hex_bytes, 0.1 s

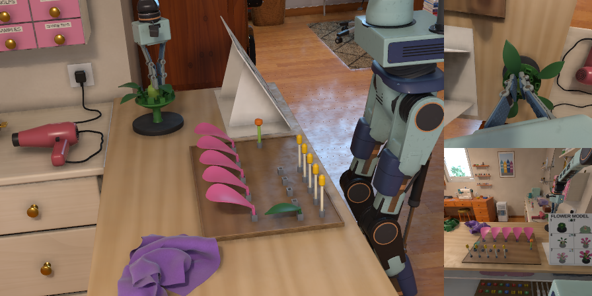R -229 592 1749, 2 100 -4, -88 0 -48, 8. Base. Camera 1527, -3 42 90, 100 7 0

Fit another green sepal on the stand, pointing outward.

81280780F800800800FFF800800800
